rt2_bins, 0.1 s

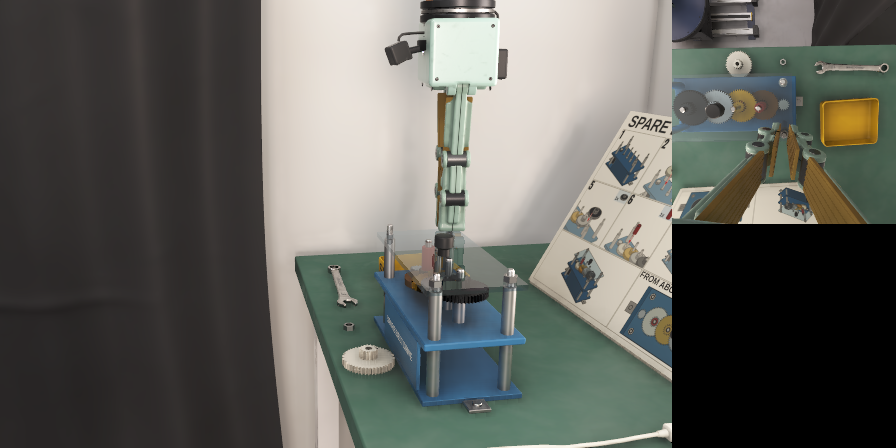R 707 -651 155, 0 0 -100, 99 -17 0, 12. Base. Camera -143 -348 370, 95 -17 -25, -18 -98 0

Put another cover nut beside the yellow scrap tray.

0 128 128 129 128 128 159 255 128 128 128
